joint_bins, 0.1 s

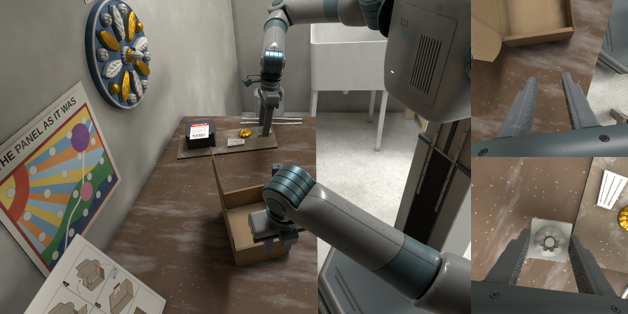R joints 62 70 -87 137 57 -79 75, 425 -339 140, 17 -2 -99, -9 -100 1, 55. L joints 53 46 -55 109 79 -90 -38, 563 210 185, -1 -31 -95, -100 2 0, 36. Torso joints 825. Base. Camera 709 668 820, -13 -78 -61, -97 24 -10

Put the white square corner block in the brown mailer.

129 113 129 124 129 120 136 92 128 128 128 128 128 128 128 71 128 128 128 128
